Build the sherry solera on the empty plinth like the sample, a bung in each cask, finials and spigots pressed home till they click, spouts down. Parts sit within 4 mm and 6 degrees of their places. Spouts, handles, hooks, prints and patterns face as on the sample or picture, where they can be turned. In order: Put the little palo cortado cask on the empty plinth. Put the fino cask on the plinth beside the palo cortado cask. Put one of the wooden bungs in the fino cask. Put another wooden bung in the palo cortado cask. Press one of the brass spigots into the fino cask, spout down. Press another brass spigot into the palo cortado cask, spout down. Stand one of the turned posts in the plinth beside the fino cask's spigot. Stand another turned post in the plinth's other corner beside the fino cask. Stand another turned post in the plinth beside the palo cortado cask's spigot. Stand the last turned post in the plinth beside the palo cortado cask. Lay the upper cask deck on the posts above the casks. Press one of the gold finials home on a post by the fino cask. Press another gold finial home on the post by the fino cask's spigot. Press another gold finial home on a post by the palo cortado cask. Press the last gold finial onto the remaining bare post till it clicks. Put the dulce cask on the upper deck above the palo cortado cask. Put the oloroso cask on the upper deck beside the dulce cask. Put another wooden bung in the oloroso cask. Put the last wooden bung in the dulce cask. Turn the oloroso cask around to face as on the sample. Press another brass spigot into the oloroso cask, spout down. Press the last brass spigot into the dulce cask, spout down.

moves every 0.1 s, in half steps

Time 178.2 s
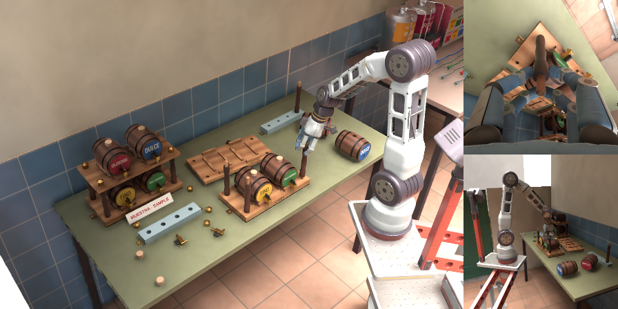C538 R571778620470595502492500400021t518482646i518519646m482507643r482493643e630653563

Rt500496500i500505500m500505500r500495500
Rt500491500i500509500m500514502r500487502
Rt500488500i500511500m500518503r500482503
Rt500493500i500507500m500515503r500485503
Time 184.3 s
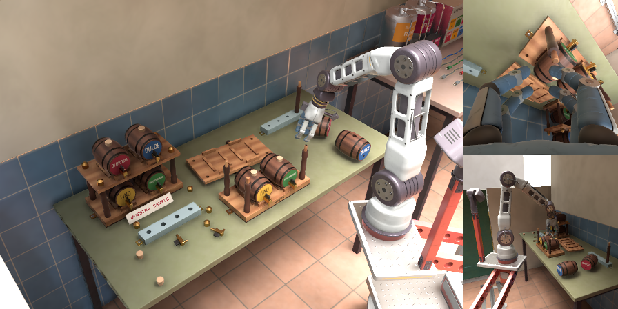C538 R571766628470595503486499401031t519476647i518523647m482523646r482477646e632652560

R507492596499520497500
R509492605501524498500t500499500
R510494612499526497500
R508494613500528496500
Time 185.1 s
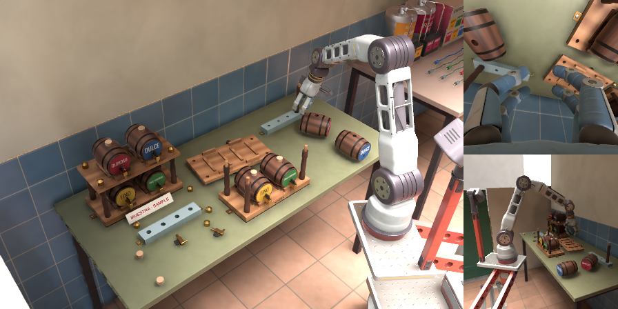C538 R575763673477597512450499413036t519474647i518526647m482526646r482474646e623660586

R509500612503534499500
R508502613502534501500
R510502614502532501500
R508504613504532502500
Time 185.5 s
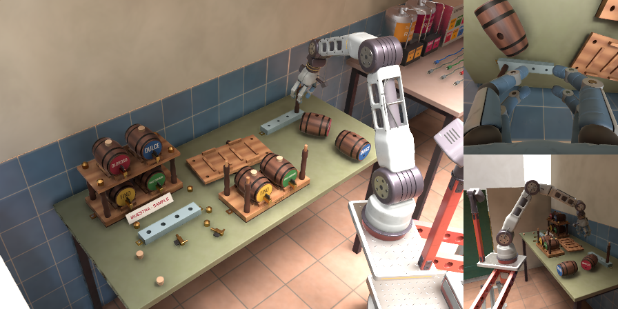C538 R577764696481597518431500427036t519474647i518526647m482526646r482474646e620668601

R509504612504532500500
R509506612504532500500
R509510612504528502500
R509512610504526502500
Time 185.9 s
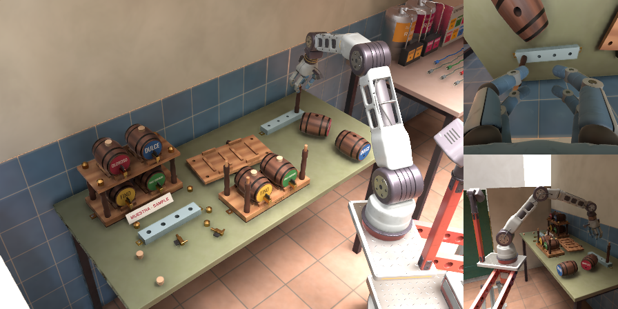C538 R579765719485596523418501443036t519474647i518526647m482526646r482474646e617679616

R508514603504524502500
R506514593504520502500
R506512578504516502500
R506512564502512501500
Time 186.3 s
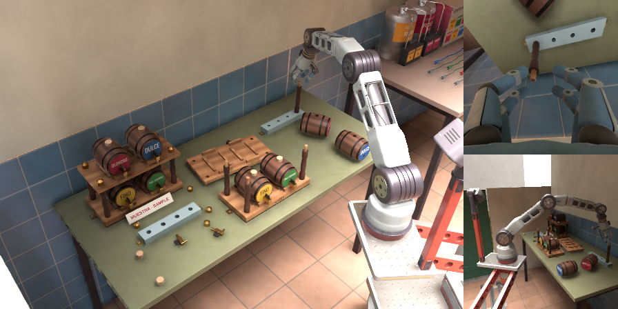C538 R580768737487596527411501455036t519474647i518526647m482526646r482474646e615693630

R504508548502508501500
R504506535502506501500
R501500518
hold
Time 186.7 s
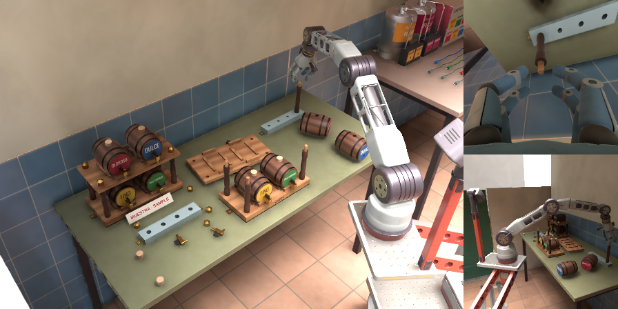C538 R581768743488595528409501458036t519474647i518526647m482526646r482474646e615702635

hold
hold
R499508502
R498516504
R498528505
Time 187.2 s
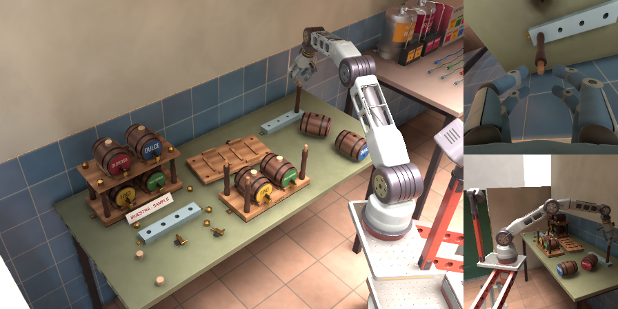C538 R581770743488595528409501458036t519474647i518526647m482526646r482474646e615702636

R497534507
R497540507
R497538507
R498532505
